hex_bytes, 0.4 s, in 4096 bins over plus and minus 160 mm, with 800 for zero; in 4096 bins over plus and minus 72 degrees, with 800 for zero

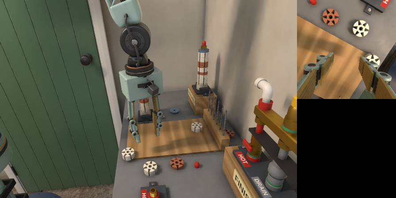R -44 434 567, 0 100 1, -92 0 -40, 64. Base. Camera 534, -4 46 89, 100 9 0

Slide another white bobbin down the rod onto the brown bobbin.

B989618D68047F8774A26800800800
